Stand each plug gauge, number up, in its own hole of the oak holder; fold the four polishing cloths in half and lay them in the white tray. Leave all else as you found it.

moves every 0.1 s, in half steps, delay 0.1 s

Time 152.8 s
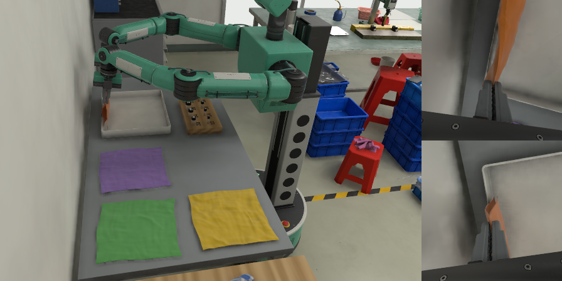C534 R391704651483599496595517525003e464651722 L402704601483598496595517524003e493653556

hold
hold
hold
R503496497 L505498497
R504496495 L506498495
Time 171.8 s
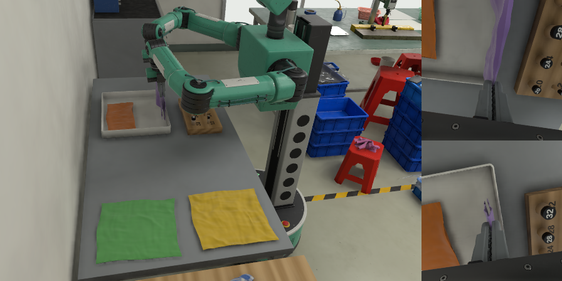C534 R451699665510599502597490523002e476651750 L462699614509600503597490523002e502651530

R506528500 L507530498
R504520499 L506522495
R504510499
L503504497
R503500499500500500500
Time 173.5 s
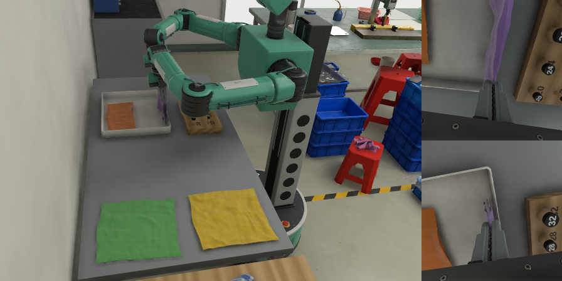C534 R452705665510599502597490523002e477654752 L464705615509600503597490523002e501654531

R499506491503500499500 L501508490
R497514491503500497500 L499516491501500496500
R495520494 L498524493
R489522496501500496500e491506489 L491526495499500496500
R481522494501500496500e489504482 L483524493499500496500
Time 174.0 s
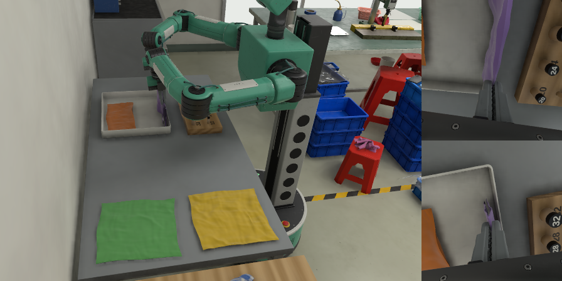C534 R451708664512599503597487523002e476655750 L463709614512599504597488522002e501656530

R475520492502500494500 L476522490502500494500
R473520492502500494500 L472522489502500494500
R471520491502500494500 L472520489502498494500
R471520491502500492500 L473520492500498492500
R471520491502498492500 L473520492500500492500
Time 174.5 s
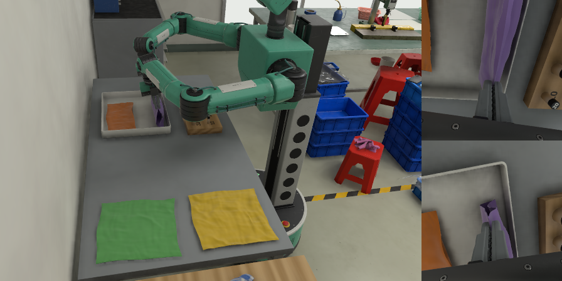C534 R444714663518598504596482522002e474657746 L456714613517598505596482523002e500660533

R471520491502500492500 L474522490502502492500
R473520492502500492500 L474524490502500492500
R477520493502500492500 L475524492502500492500
R477522495504500493500 L477524493502500492500
R478524495502500492500 L477524493502500492500
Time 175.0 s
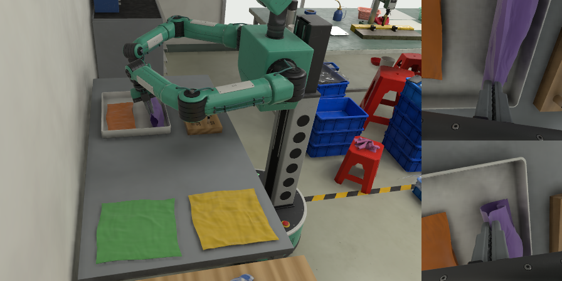C534 R437720661525597506594474522002e470660739 L449720611525597507594475522002e498663538

R479524493502500492500 L480524491500500492500
R479524493502500492500 L480524491500500492500
R479526493502500492500 L479526493502500494500
R481526494502500492500 L481526494502500494500
R483524495502500494500 L483526495502500494500
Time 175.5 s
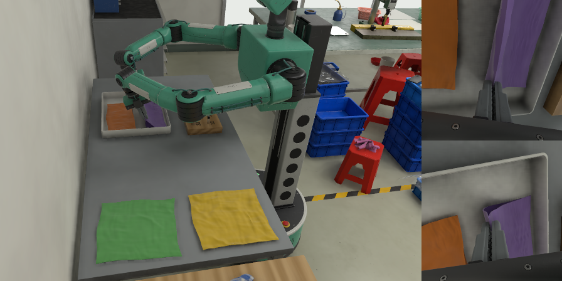C534 R431727660533594508592467522002e467664732 L443727609531595508592468522002e497667544

R485520495502500494500 L485522495502500494500
R489516496 L489516494501500496500
R492514498503498499500 L493512496501500496500
R494510498503500499500 L495510496
R496506499501500498500 L497508497
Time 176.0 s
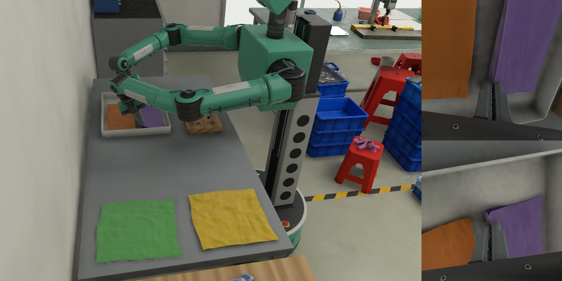C534 R427732659536593509590463522002e465667727 L439733609536593509590463521002e496670549

hold
hold
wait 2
R503498499
L504498495
hold
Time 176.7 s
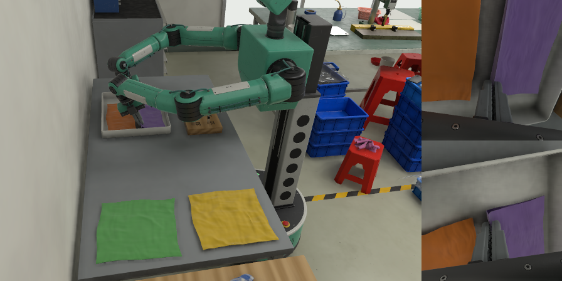C534 R427733659537593509590462521002e465667726 L439734608536593509590463521002e495671550

L504498495
hold
hold
R501496503502500501522 L502498501499500497522
R503494503 L501496503
R501490503 L499490502
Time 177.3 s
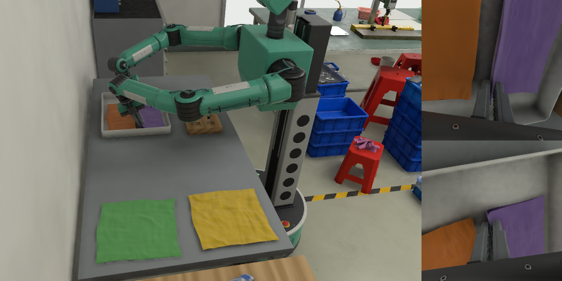C534 R427733659537593509590462521015e465667726 L439734608537593509590462521017e495671550

R499484497 L498484499
R493476496499500502500 L494476498499500504500
R491468495500500506504 L492470498498500506504
R490460497498500512500 L492460498498500512500
R493454496497500516507 L493454496497500516507
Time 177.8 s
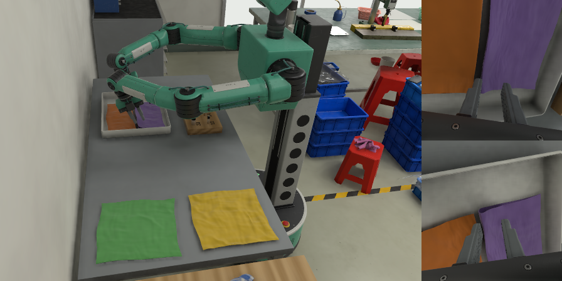C534 R425728659534594509591465521028e465665726 L437729608534594508591465522028e495668551

R497452497495500517500 L497452497496500518500
R499452497496500520508 L499452497496500520508
R500454500497500518500 L501456498497500518500
R503460499497500516504 L503458497495500515504
R503466499496500511500e503478511 L504466499496500511500
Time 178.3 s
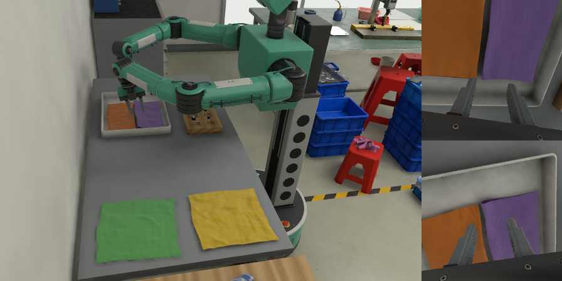C534 R423716659519598506595480522047e467659731 L435717608519598505595481523048e496660545

R503472499497500510503e501482509 L503472499499500510503
R503480499498500508500 L503480499500500508500
R503486499 L501486498
R503492499499500502500 L503492499499500502500
L503496499
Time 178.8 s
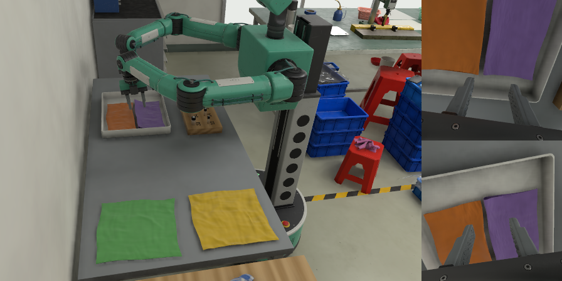C534 R423711659512599503597487523050e468655735 L435711608512599503597488523051e497656542

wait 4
R503498497
R504498495
hold
hold
hold
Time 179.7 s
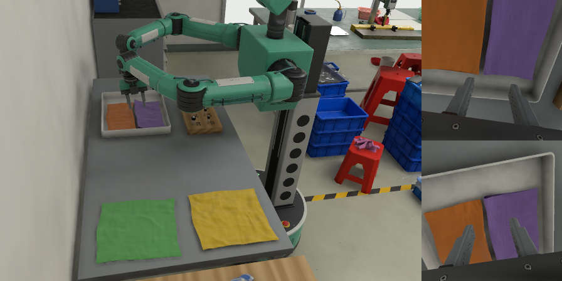C534 R423711658512599503597488523050e468655735 L435711608512599503597488523051e497656542

B500502500
B500510500
B501521499
B501533499
B502544499
B502553499
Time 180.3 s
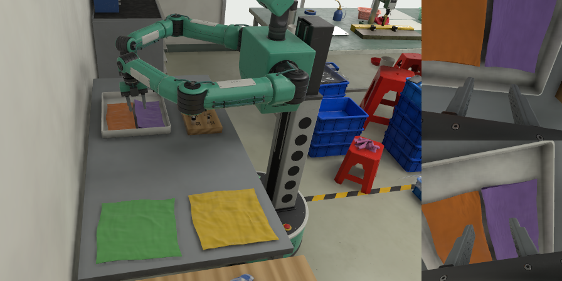C534 R425711651512599503597488522050e470655727 L437711601512599503597488523051e498656534

B502560499
B502565499
B503568499
B503568498
R502498501 B502566499
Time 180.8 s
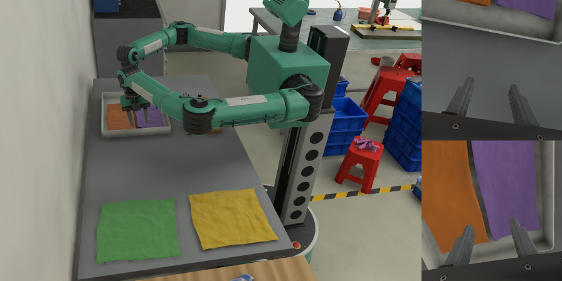C534 R432711620512599503597488522050e477655697 L444711570512599503597488522051e505656503

B502562499
B502555499
B502547499
B501537500
B501527500
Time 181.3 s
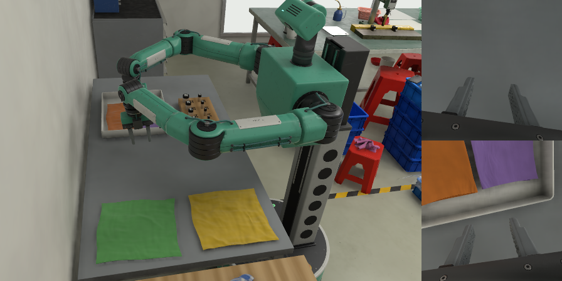C534 R439710591512599504597488522050e484655668 L450711540512599503597488522051e510656474

B501515500
hold
hold
hold
hold
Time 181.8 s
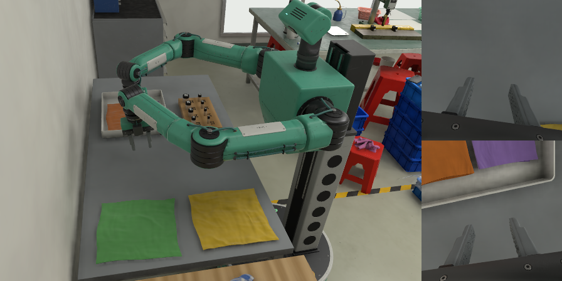C534 R440711584512599503597488522050e485655660 L451711533512599503597488522051e512656466

hold
R506498481 L506498481
R507498462499500502500 L507498462499500502500
R512498435499502504500 L510498434499502504500
R515496415 L514498414
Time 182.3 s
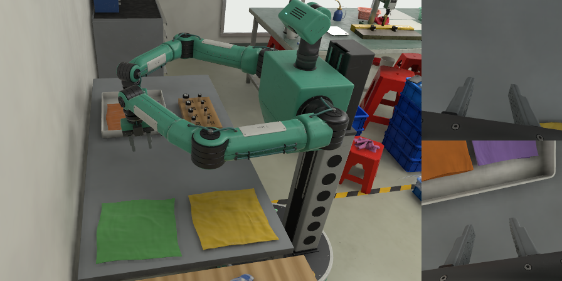C534 R440711581512599503597488522050e484655658 L452711530511599503597489522051e513656463

R518498407501502504500 L515498404501502504500
R518498407500502506500 L514498406501502504500
R517498409498502506500 L513496408499502504500
R517498409 L513496410499502504500
R517498409499502504500 L513496408499502504500
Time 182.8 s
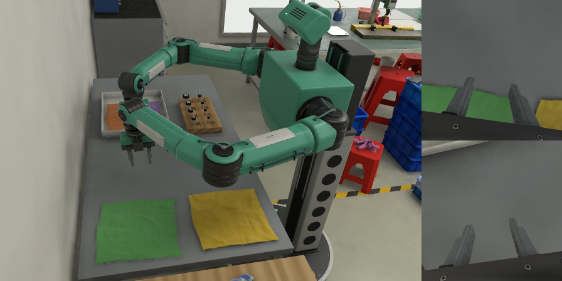C534 R444711558508600503598492520050e479655641 L455711507508600502598492520051e522656445

R517498409498502506503 L513498408499502504503
R517498409498502506500 L513498408499502504500
R517498411499502504500 L515498410499502504500
R515498408499502504500 L513498408499502504500
R515498408498502506500 L513498408499502504500
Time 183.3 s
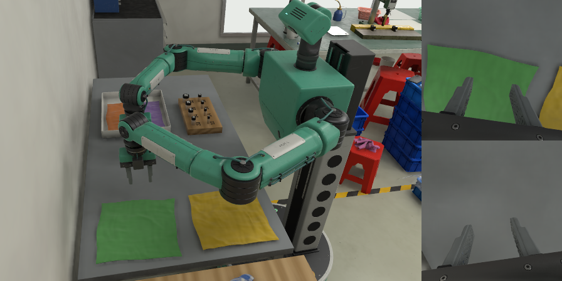C534 R448711534505600502598495518053e477655621 L458711483504600501598496518054e534656430

R517498411498502506500 L513496410499502504500
R517498411498502506500 L513496410499502504500
R517500411 L513500410499502504500
R516506413497502503500 L513506410497502503500
R515516415 L512516414
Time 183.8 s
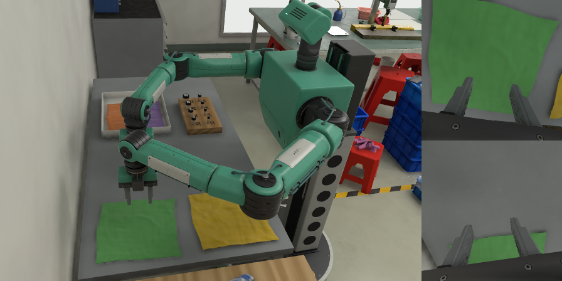C534 R452711509501600501599499517053e479655598 L461711458501600501599499516054e546656419

R514524419 L512524418
R514526427 L511526428e524504484
R512522441 L510522440e516504490
R510514459 L506512458
R506508475 L506508475
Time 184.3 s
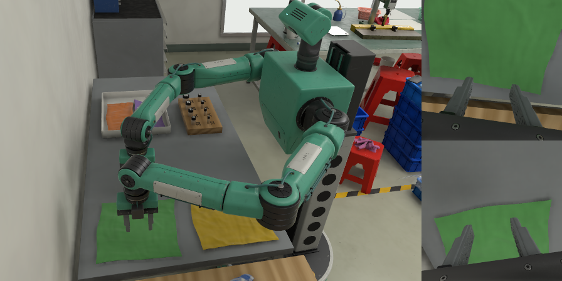C534 R455717489500600501599500516053e486658577 L464717437500600500599500516054e554658413

L503502490
hold
R503496503
hold
hold
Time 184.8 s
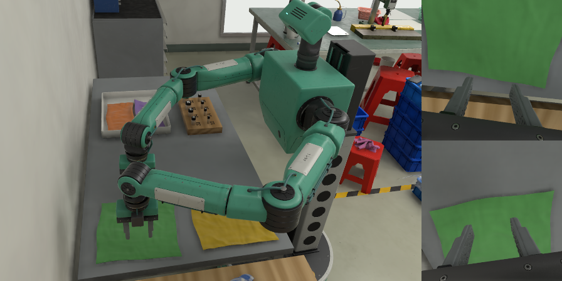C534 R456718485500600500599500516053e488659573 L464718434500600500599500516054e555658413

hold
R501498504
R500498506 L500496506
hold
hold
hold
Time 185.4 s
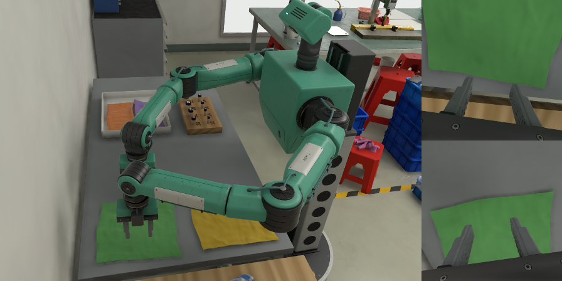C534 R456718485500600500599500516053e488659573 L464718434500600500599500516054e555658413

R501516502 L501516502
R501532502 L499534502501500502500
R499542502 L498544501
R499540502 L498540499
R499542502 L499540502
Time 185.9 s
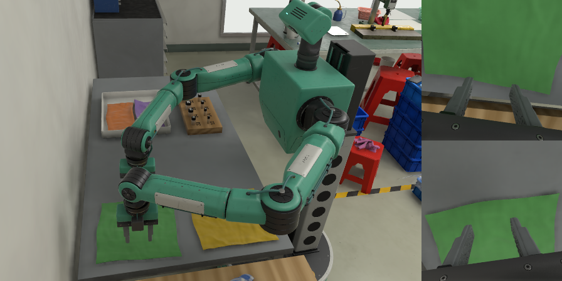C534 R455724485500600500599500516053e488662573 L464724434500600500599500516054e555661413

R499540504 L499542502
R501540502 L499542502
R501538502 L501538502
R501526502 L501526502
R503514503 L501514502
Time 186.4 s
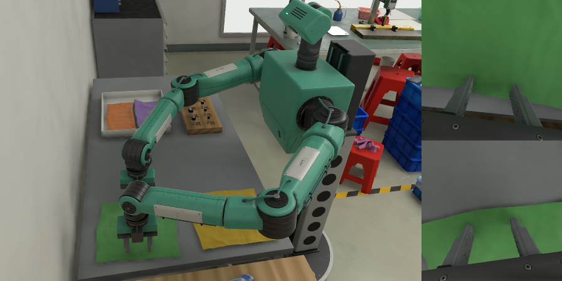C534 R455735485500600500599500516053e490668572 L463736434500600500599500516054e554666414

R503506503 L501506502
R501504502 L501504502
R501502502 L502502501
R501502502
hold
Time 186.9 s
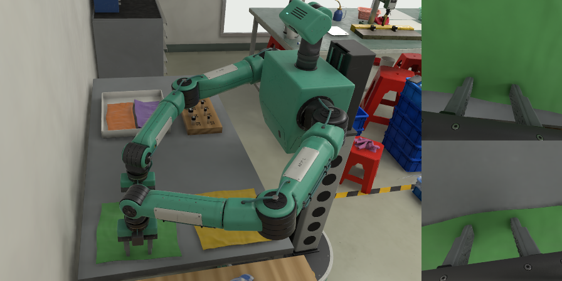C534 R455738485500600500599500516053e490669571 L463738434499600500599501516053e554667414

hold
R501502502500500500490 L501504502500500500490
hold
hold
hold
R499502502499500502490 L500504500500498500490
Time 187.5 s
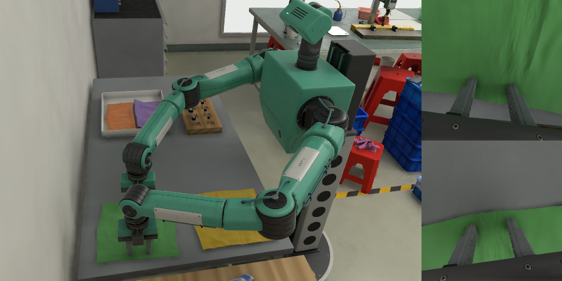C534 R456738485500600500599500516044e490669571 L464738434500600500599500516044e554667414

hold
L500502500499500502500
hold
R499502504500500500490 L500502500499500502490
hold
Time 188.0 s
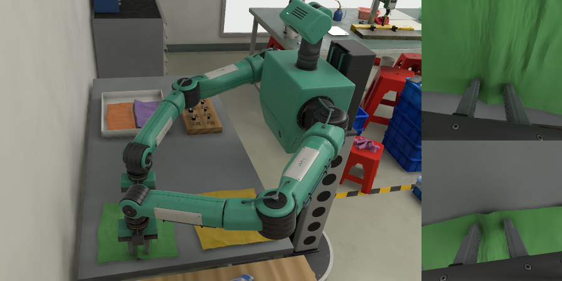C534 R456738485500600500599500516025e490669571 L464738434500600500599500516025e554667414

hold
hold
R499502502499500502490 L500504500500500500490
hold
R499502502500500500497 L499502502500500500497
hold
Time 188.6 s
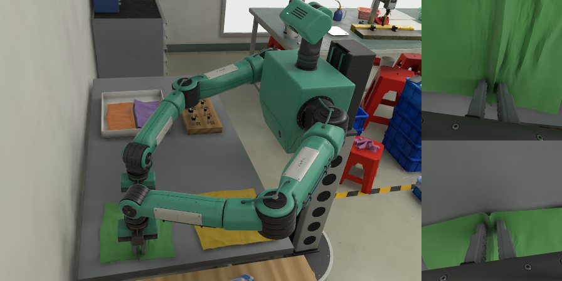C534 R455738485500600500599500516015e490669571 L464738434500600500599500516015e553667414

R501502504500500500494 L502502501500500500494
R501502504499500502494 L502502501499500502494
R501502504499500502495 L502502501499500502495
hold
hold
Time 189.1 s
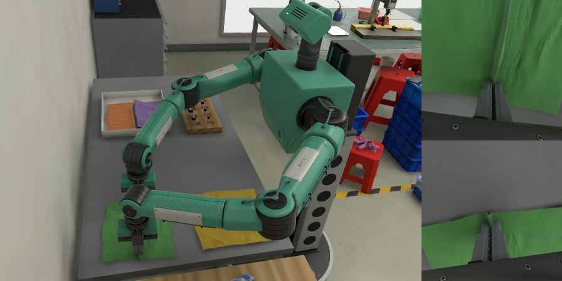C534 R455738485500600500599500516002e490669571 L463738434499600500599501516003e554667414

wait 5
R501494504 L502494501
R501482504 L502482501
R501466502 L502466501
R503452503 L503450503
R503440505 L503440503
R503434505 L501434502
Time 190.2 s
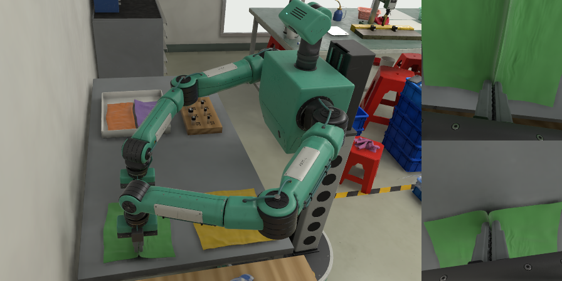C534 R455732485500600500599500516002e489666572 L463732434499600500599501516002e555665414

R501432502 L501434502
R501434502 L501432502
R501434504 L503432503e493470502
R499434510 L502432507e491470503
R495434515 L498434514e487474509
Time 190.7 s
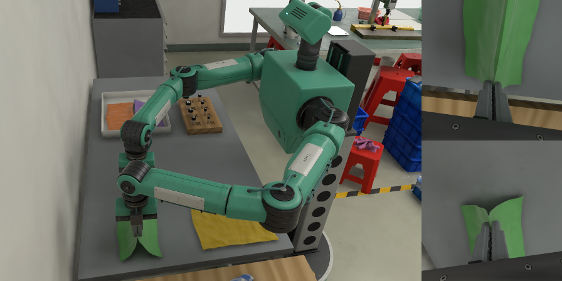C534 R455715485500600500599500516002e488657573 L463716434499600500599501516002e555658413

R492436520502498501500 L496436520500498500500e484476510
R492442520 L496442520
R494446519500498500500 L499446518500498500500
R495456515500498500500 L500458515
R496464513 L498462512500498500500
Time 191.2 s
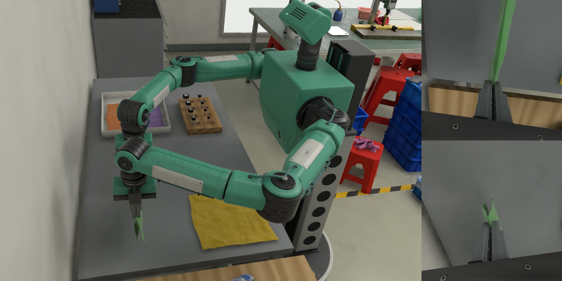C534 R453700489500600500598500518002e487649577 L462700438499600501598501518002e553651414

R497474510500498500500 L499472510
R497480510 L500480508500498500500
hold
L501494502
hold
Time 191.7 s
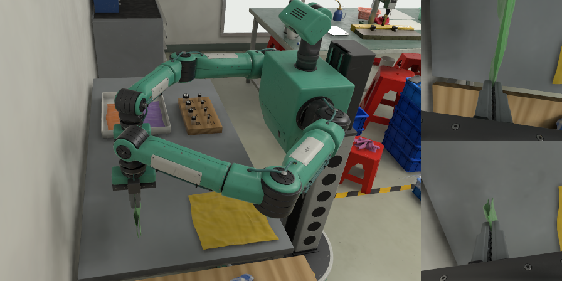C534 R452693491500600500598500519002e486645578 L462694440499600501598501519002e552649415

R503498503
hold
B500495500
B500486500
L500498506498500499500 B499475500
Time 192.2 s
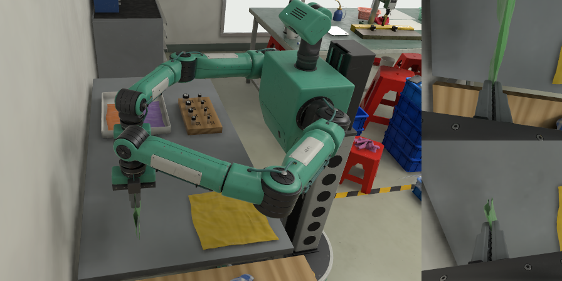C534 R452693491500600500598500519002e486645579 L462694440499600501598501519002e552649416

B498464500
B498453500
B498445500
B498439500
L502498501 B497435501
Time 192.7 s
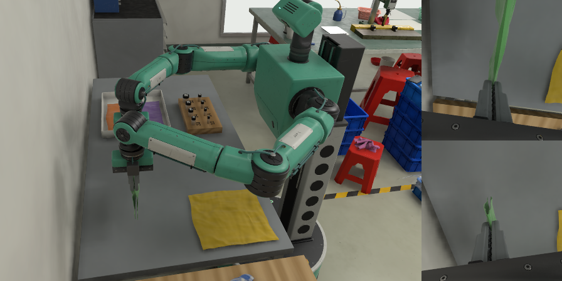C534 R448693511500600500598500519002e482645599 L457694460499600500598501519002e547648436

B497431501
B497431500
B497434499
B497437500
B498441500
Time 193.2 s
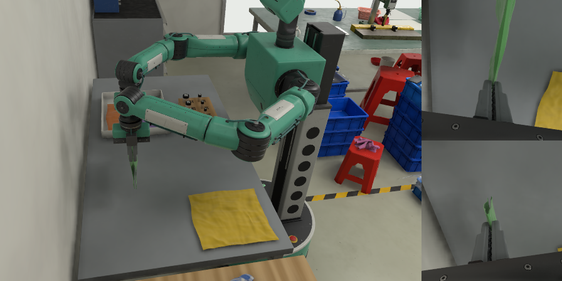C534 R441693546500600500598500519002e475645633 L450694495499600500598501519002e540648470

B498450500
B498459500
B499469500
B500480500
hold
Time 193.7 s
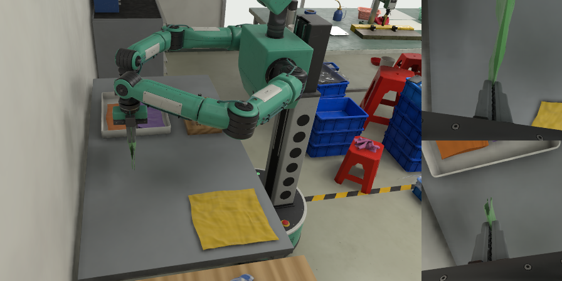C534 R436693570500600500598500519002e470645657 L445694519499600500598500519002e536649494

hold
hold
hold
hold
hold
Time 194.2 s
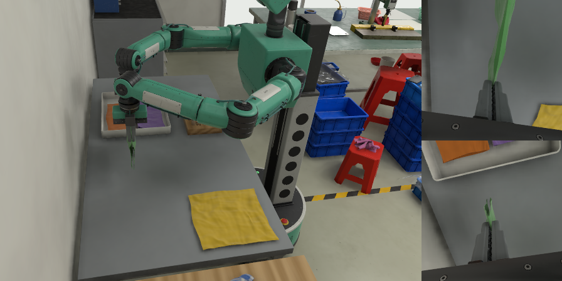C534 R435694571500600500598500519002e470645658 L445694520499600501598500519002e535649496

hold
hold
hold
hold
hold
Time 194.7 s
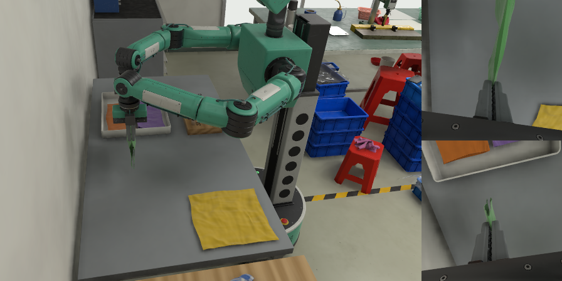C534 R435693571500600500598500519002e469645659 L445694520499600501598500519002e535649496

hold
hold
R498498514 L498498512
R492498525499500502500 L492498525
R483498541 L485496541499500502500
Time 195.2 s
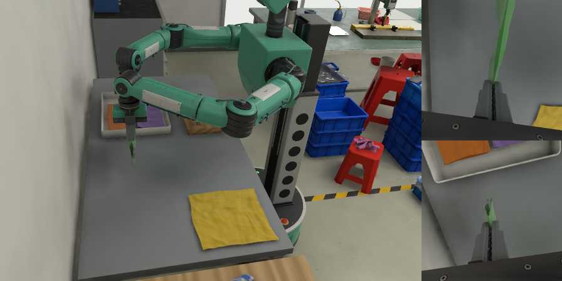C534 R435693573500600500598500519002e469645659 L445694522499600501598500519002e535649496

R479498554499498502500 L480496552499498504500
R474498565499498504500 L476498564499498504500
R470498570 L474498572499498504500
R469498574499500504500 L471498575499500504500
R469498574499498504500 L471498573499500504500
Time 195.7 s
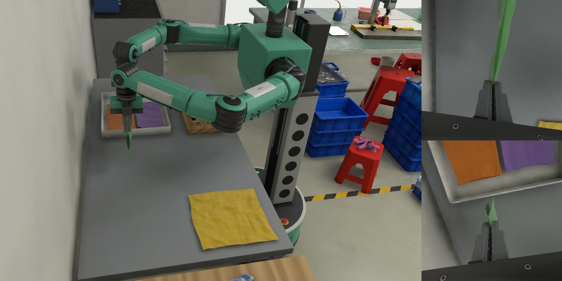C534 R428693588497600499598503520002e464645673 L438694537497600500598503520002e527648502

R469498574501498504500 L471498573498498506500
R469498574501498504500 L471498575
R469498574 L471498573499498504500
R468498576499500504500 L473498575499498504500
R468500576499500504500 L473498575498498506500
